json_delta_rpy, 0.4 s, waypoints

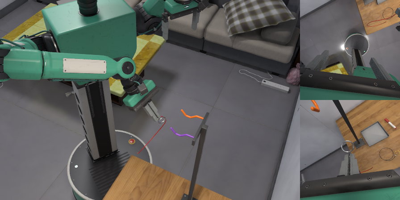R 531 32 452, 52 32 -79, 27 -94 -20, 3. L 362 223 635, 0 0 -100, 0 -100 0, 110. Camera 1123 -326 1279, -59 33 -73, 49 87 0

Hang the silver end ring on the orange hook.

{"right": {"position": {"x": 19.2, "y": 15.1, "z": 85.2}, "rotation": {"roll": -8.0, "pitch": -12.3, "yaw": 15.4}, "grip": 0.00}, "left": {"position": {"x": 0.0, "y": 0.2, "z": -0.1}, "rotation": {"roll": 0.0, "pitch": -0.1, "yaw": 0.0}}}
